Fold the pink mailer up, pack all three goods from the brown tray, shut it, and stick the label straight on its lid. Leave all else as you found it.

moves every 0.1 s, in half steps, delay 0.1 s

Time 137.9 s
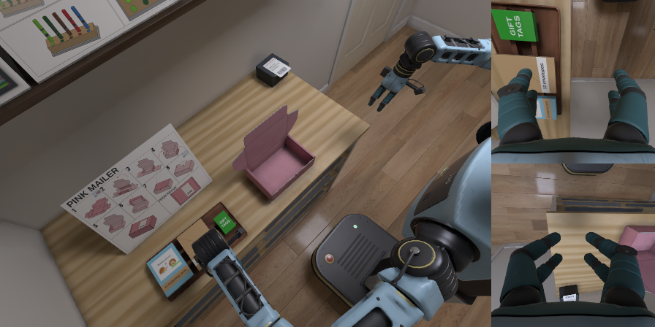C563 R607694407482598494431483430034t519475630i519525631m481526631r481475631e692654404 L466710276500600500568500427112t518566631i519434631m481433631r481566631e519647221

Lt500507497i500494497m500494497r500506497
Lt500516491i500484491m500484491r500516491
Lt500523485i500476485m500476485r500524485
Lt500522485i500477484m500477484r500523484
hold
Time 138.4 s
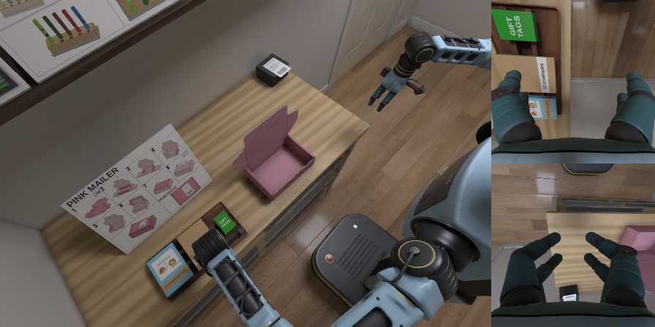C563 R607694407482598494431483430034t519475630i519525631m481526631r481475631e692654404 L466710276500600500568500427112t518585620i519417622m481417622r481583622e519647221

hold
hold
Li500496497
B500502500
B503509498
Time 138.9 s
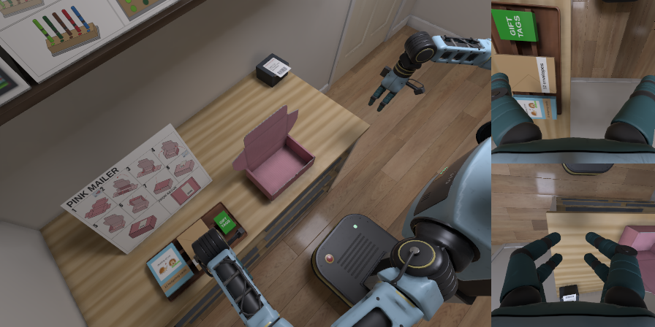C563 R607694407482598494431483430034t519475630i519525631m481526631r481475631e692654404 L466710276500600500568500427112t518594613i519409616m481406613r481591615e519647221

B507522496
B511537493
R491498492 B514548492
B517555490
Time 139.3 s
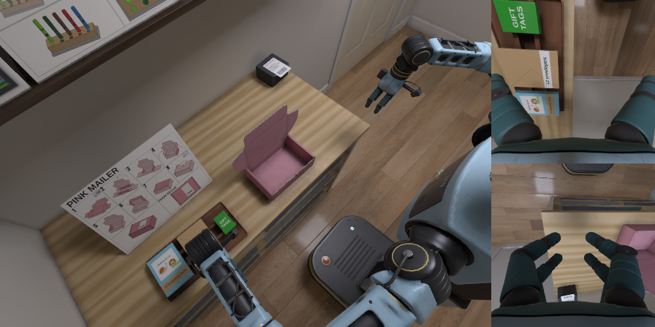C563 R602694404482598494430483430034t519475630i519525631m481526631r481475631e685654400 L460709275499600499567500426112t518594613i519405613m481406613r481591615e511647219

B519559490
B518558489
B516553490
L506496499 B513544492
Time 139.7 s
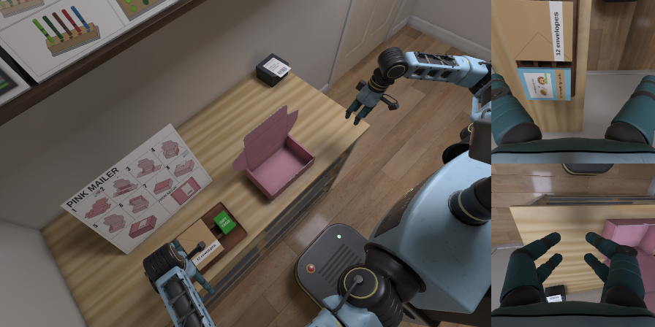C563 R581694392482598495428484432034t519475630i519525631m481526631r481475631e667654387 L436710267500600500565500424112t518594613i519405613m481406613r481591615e487647211

B510532495
B506518497
hold
hold
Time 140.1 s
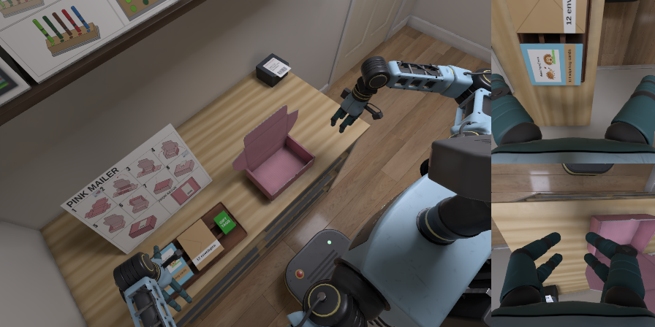C563 R570694386482598495427484433034t519475630i519525631m481526631r481475631e656654379 L423711264500600500564500423112t518594613i519405613m481406613r481591615e473646206

hold
hold
hold
hold
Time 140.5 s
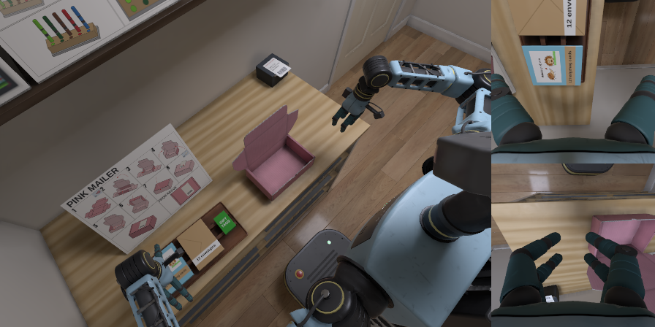C563 R571694387482598495427483434034t519475630i519525631m481526631r481475631e655654379 L424710264500600500564500423112t518594613i519405613m481406613r481591615e473647206

hold
hold
hold
hold
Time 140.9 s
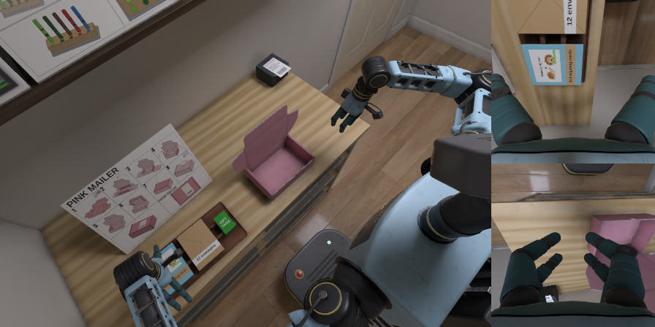C563 R570694386482598495427483434034t519475630i519525631m481526631r481475631e655654379 L423710264500600500564500423112t518594613i519405613m481406613r481591615e473647206

hold
L481522521t500494504i500506504m500505504r500494504
L463542542
L453550555m500505504
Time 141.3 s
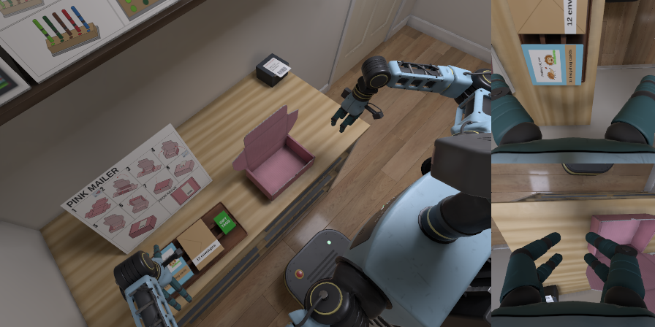C563 R571694386482598495427483434034t519475630i519525631m481526631r481475631e655654379 L423711265500600500564500423112t518593614i519406614m481406614r481591616e472647207

L457542553t500496502i500505503m500505503
L472526534t500498501i500503502m500502502r500497502
Lt500492505i500511507m500511507r500487507
L497504503t501500500i500501500m500502501r500499500
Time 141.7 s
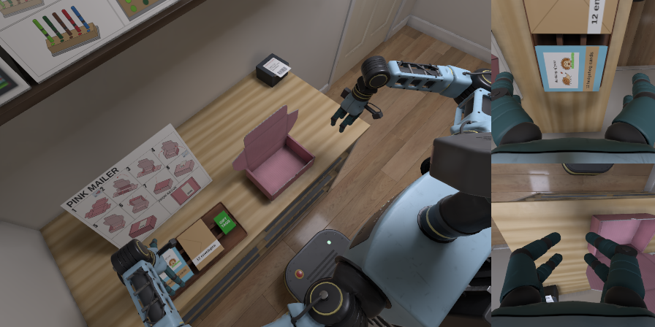C563 R570694386482598495427483434034t519475630i519525631m481526631r481475631e655654379 L415718273501600499564499423112t518585619i519414619m481412618r481586619e468656218

Lt500501499i500499499r500502498
hold
Lr500504498
hold
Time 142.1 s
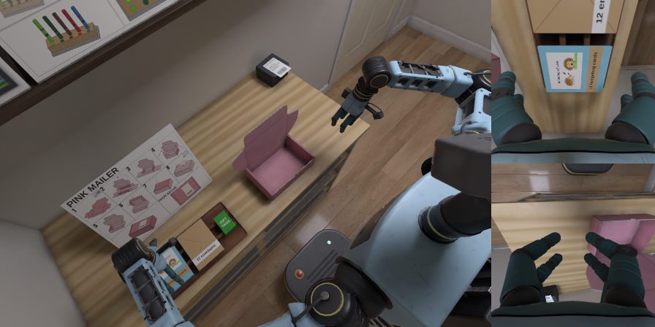C563 R571694386482598495427483434034t519475630i519525631m481526631r481475631e655654379 L415719273500600500564500423112t518584620i519416620m481415620r481583621e468657219

hold
hold
L502526494500498500500
L500554490
L502572488
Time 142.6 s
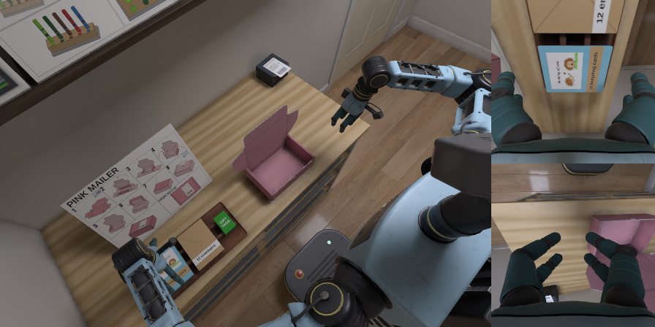C563 R571694386482598495427483434034t519475630i519525631m481526631r481475631e655654379 L415719274500600500564500423112t518584620i519415619m481414619r481586619e468657219

L502570488
L501554493
L501538496
L501528498
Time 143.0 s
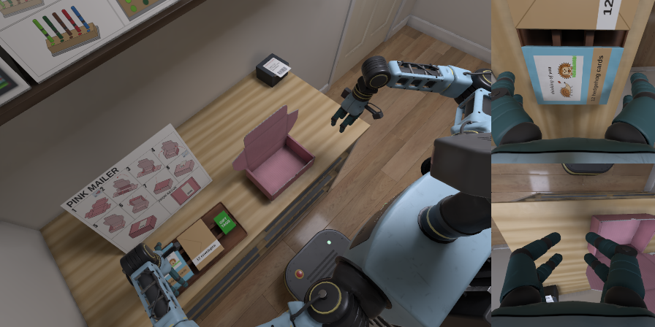C563 R570694386482598495427483434034t519475630i519525631m481526631r481475631e655654379 L414731272500600499564499423112t518584620i519415619m481414619r481586619e468660220

L504524498
L503518500
hold
hold
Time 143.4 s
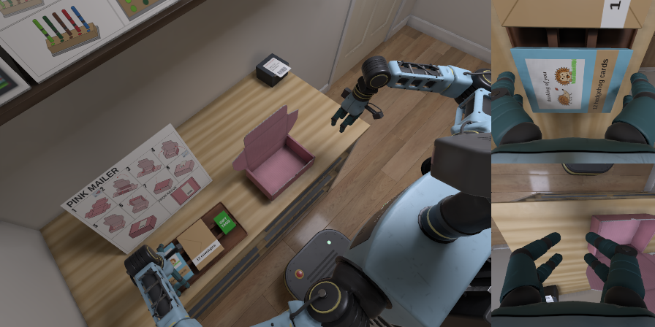C563 R571694386482598495427483434034t519475630i519525631m481526631r481475631e655654379 L415736272500600499564499423112t518584620i519415619m481414619r481586619e468662221

hold
hold
hold
L501498498
hold
L500498500
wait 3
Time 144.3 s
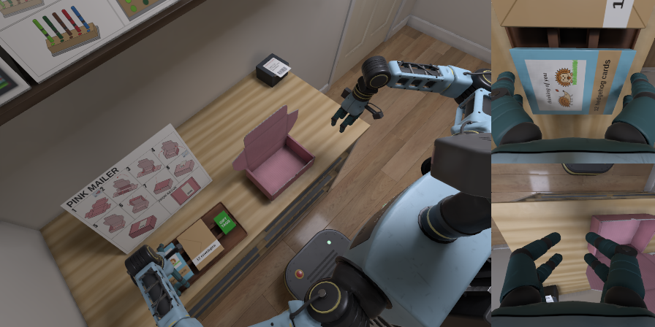C563 R571694386482598495427483434034t519475630i519525631m481526631r481475631e655654379 L414736272500600500564500423112t518584620i519415619m481414619r481586619e468662221

Lt500494504i500506504m500506504r500494504
Lt500488508i500512508m500512508r500488508
Lt500488508i500512508
Lt500496502i500507504m500509505r500491505
Lt500494503i500509504m500509504r500492504
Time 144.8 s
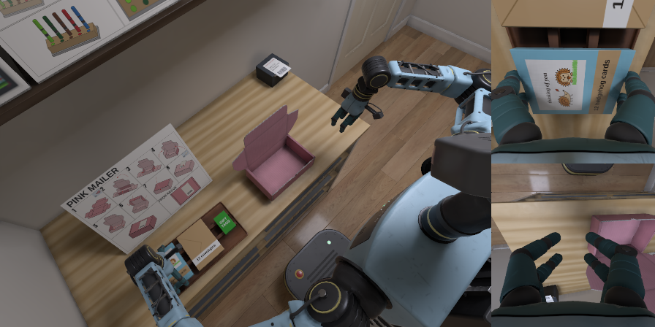C563 R571694386482598495427483434034t519475630i519525631m481526631r481475631e655654379 L414736272500600499564500423112t518577625i519421624m481421624r481578625e468662221

Lt500484506i500525509m500525509r500477508
Lt500473509i500540511m500540511r500461510
Lt500470509i500545510m500544510r500455510
Lr500457509
Lm500544509
Li500544509
Lt500472508
hold
L501500498
L501498498
hold
L501494498
L501484498
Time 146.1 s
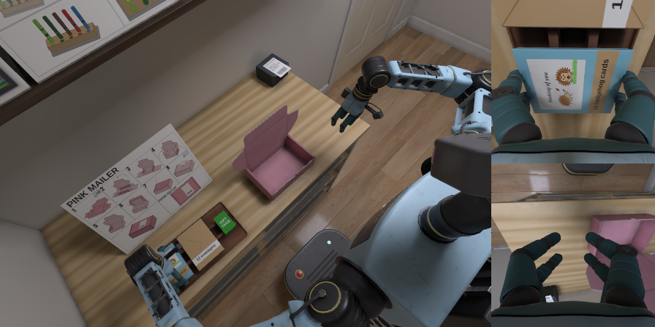C563 R571694386482598495427483434034t519475630i519525631m481526631r481475631e655654379 L414736272500600499564500423112t518574626i519425625m481425625r481574626e468662221

L504468498
L512446489
L520426478
L528412469
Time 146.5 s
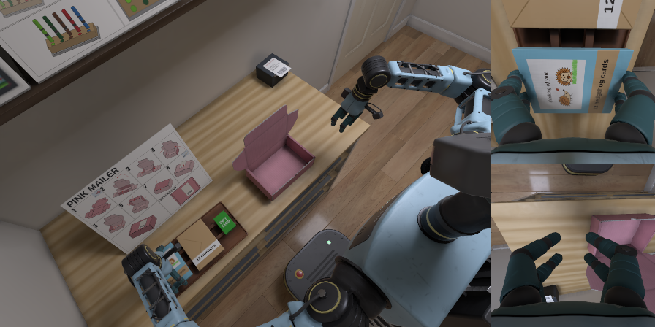C563 R570694386482598495427483434034t519475630i519525631m481526631r481475631e655654379 L415730271500600500564500423112t518574626i519425625m481425625r481574626e469660219

L530412465
L523436475
hold
L505488497
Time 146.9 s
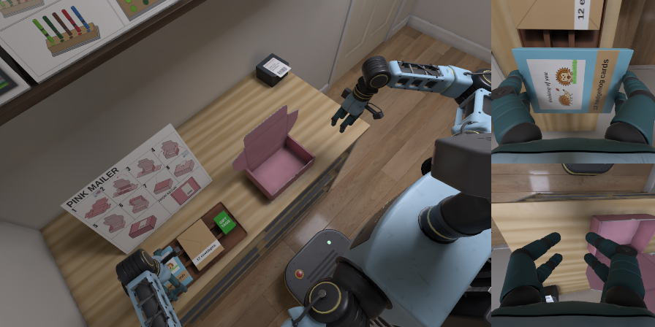C563 R571694386482598495427483434034t519475630i519525631m481526631r481475631e655654379 L419718266499600500564500423112t518574626i519425625m481425625r481574626e471652211

hold
hold
hold
L534496528500518500500
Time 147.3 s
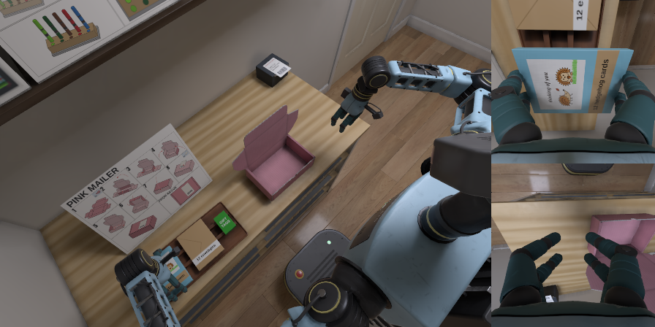C563 R570694386482598495427483434034t519475630i519525631m481526631r481475631e655654379 L419717266500600500564500423112t518574626i519425625m481425625r481574626e471652211

L563496559500536500500
L589498584500550500500
L598498592500554500500t500471508m500543509r500460509
L599498593501554498500
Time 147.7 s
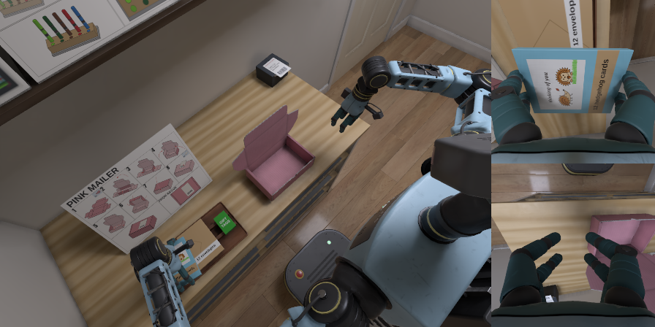C563 R570694386482598495427483434034t519475630i519525631m481526631r481475631e655654379 L429717276500600499548500412112t518574626i519425625m481425625r481574626e470653211

L599498593501556498500e486524540
L598498592501556498500
L598498592501556498500
L598498592501554498500
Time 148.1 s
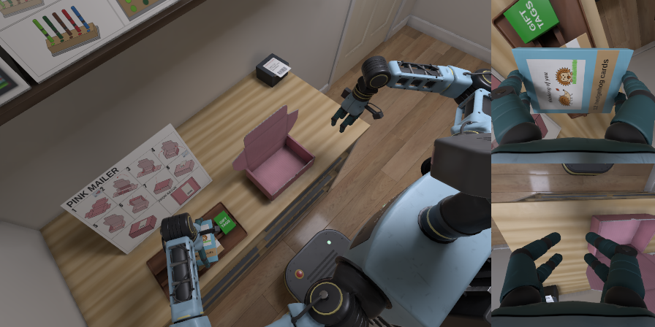C563 R571694386482598495427483434034t519475630i519525631m481526631r481475631e655654379 L445717291500600500518500402112t518574626i519425625m481425625r481574626e468657217

L598498595501554498500
L598498595500556500500
L598498592500556500500
L598498592500554500500
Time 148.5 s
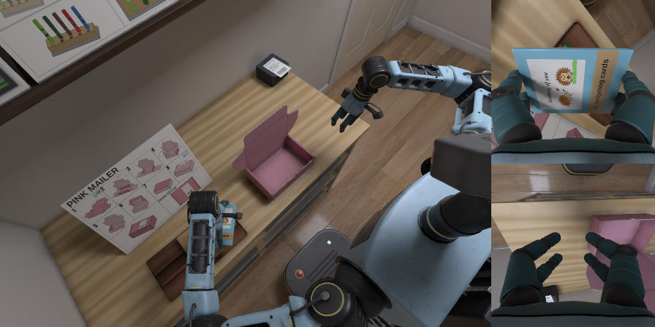C563 R571694386482598495427483434034t519475630i519525631m481526631r481475631e655654379 L461717307500600499486499401112t518574626i519425625m481425625r481574626e466663229

L598498592501552498500
L597500594503548500500
L598500592503542500500
L597500594503538500500
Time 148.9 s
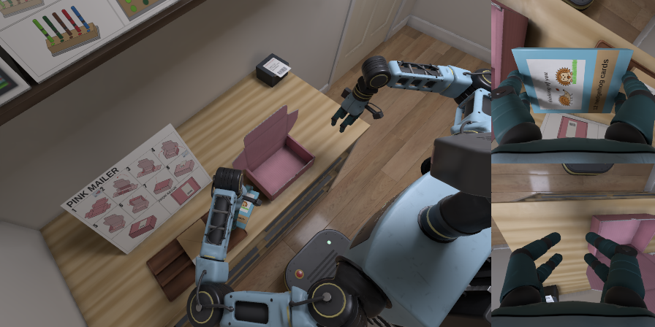C563 R571694386482598495427483434034t519475630i519525631m481526631r481475631e655654379 L477717323500600499457499410112t518574626i519425625m481425625r481574626e467669246

L598500592501538498500e527508609
L597498594501538498500
L596498591500538500500
L596498591502538501500
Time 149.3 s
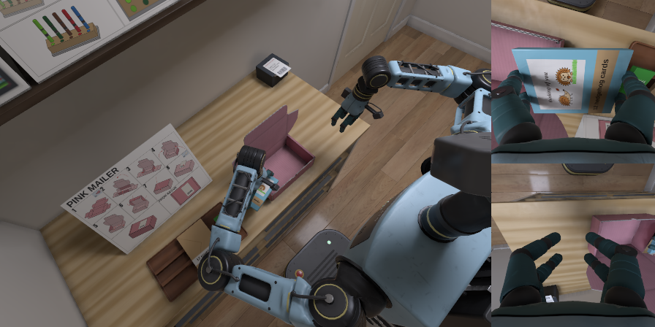C563 R571694386482598495427483434034t519475630i519525631m481526631r481475631e655654379 L493717339500600499438500421112t518574626i519425625m481425625r481574626e471671264

L594500591503536500500
L582506587503526500500
L568512581
L558518575
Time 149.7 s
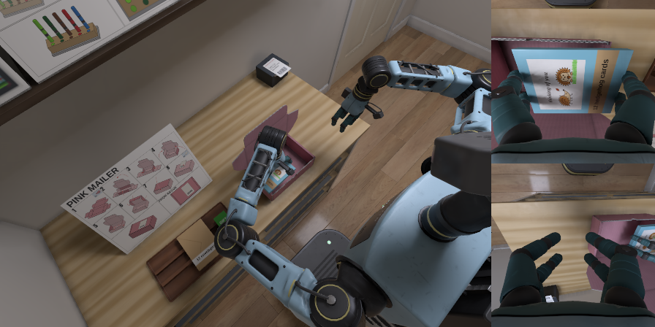C563 R571694387482598495427483434034t519475630i519525631m481526631r481475631e655654379 L507718352500600499425499433112t518574626i519425625m481425625r481574626e480671282

L550518569
L532516549
L514512527
L501508508
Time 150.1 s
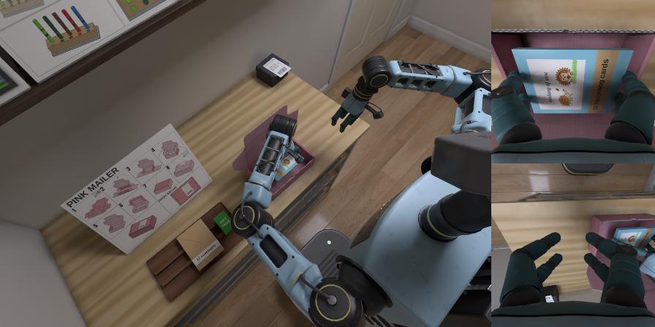C563 R571694387482598495427483434034t519475630i519525631m481526631r481475631e655654379 L516721365500600499424499435112t518574626i519425625m481425625r481574626e491670293

Lt500470508i500544509m500542509r500461509
hold
hold
hold
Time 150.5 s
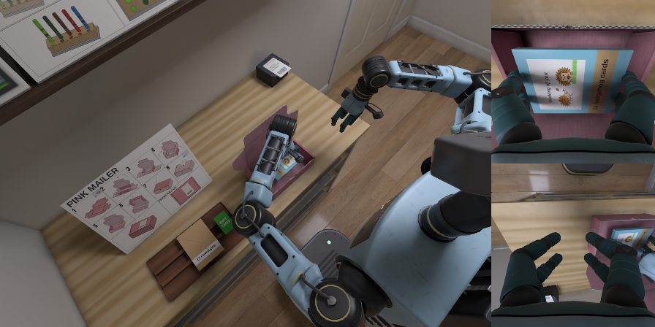C563 R571694386482598495427483434034t519475630i519525631m481526631r481475631e655654379 L516722366500600500424500435112t518574626i519425625m481425625r481574626e492670293

hold
hold
L498498496
hold
L498498496
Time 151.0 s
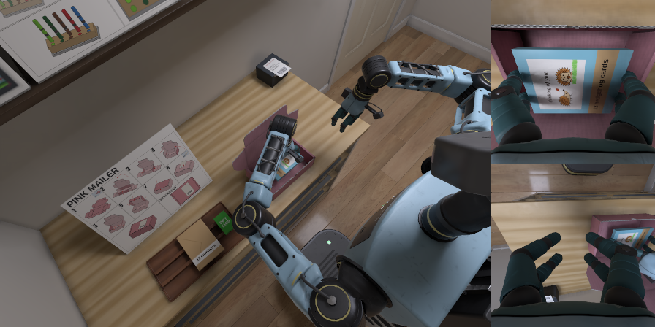C563 R571694387482598495427483434034t519475630i519525631m481526631r481475631e655654379 L516722366500600500424500435112t518574626i519425625m481425625r481574626e492670293

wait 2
L498520496
L495542496500502500500
L495562496
L497566497
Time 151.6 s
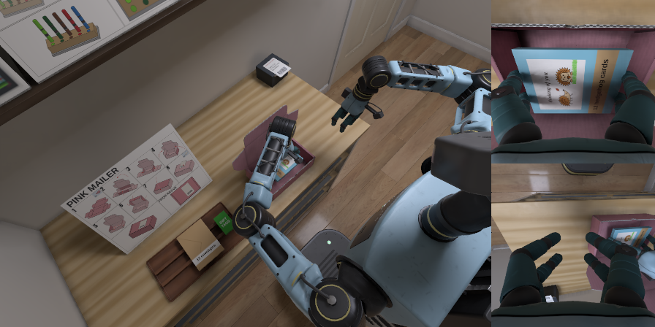C563 R571694386482598495427483434034t519475630i519525631m481526631r481475631e655654379 L516725366500600500424500435112t518574626i519425625m481425625r481574626e492671293

L498566496i500545509r500462508
L500560497
L500550497
L500538497
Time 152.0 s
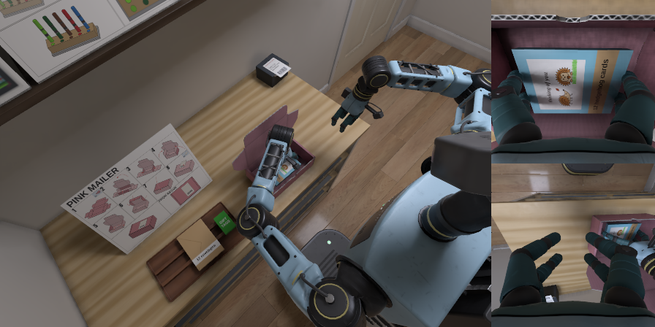C563 R571694387482598495427483434034t519475630i519525631m481526631r481475631e655654379 L515735366500600499424500435112t518574626i519425625m481425625r481574626e494675292

L500522497
hold
hold
hold
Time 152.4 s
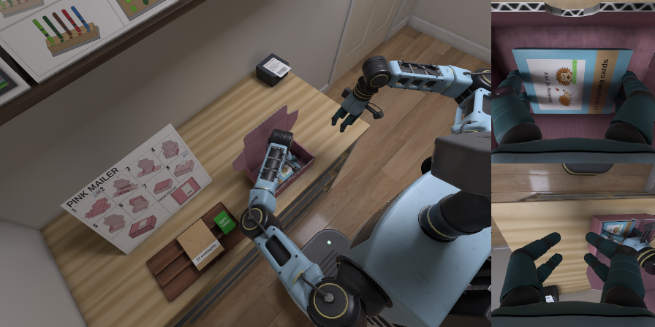C563 R571694386482598495427483434034t519475630i519525631m481526631r481475631e655654379 L515741366500600500424500435112t518574626i519425625m481425625r481574626e496677292

hold
L500498497
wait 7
Lt500479507i500531509m500529509r500475508
Lt500494503i500509504m500508504r500493503
Lt500501499i500499499m500499499r500501499
Lt500503498i500497498m500497498r500503498
Lt500505497i500495497m500495497r500505497
